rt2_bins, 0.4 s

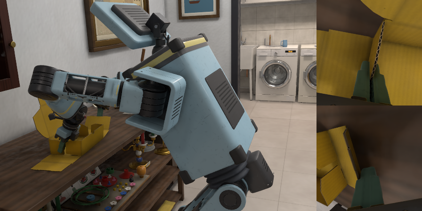R 598 -238 853, -8 54 -84, 11 -83 -54, 0. L 566 116 830, 47 4 -88, 9 -100 0, 2. Base. Camera -365 1176 1344, 39 -89 -25, -92 -39 -5

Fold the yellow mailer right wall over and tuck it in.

0 107 146 118 140 129 127 255 128 128 128 128 128 128 255 128 128 128
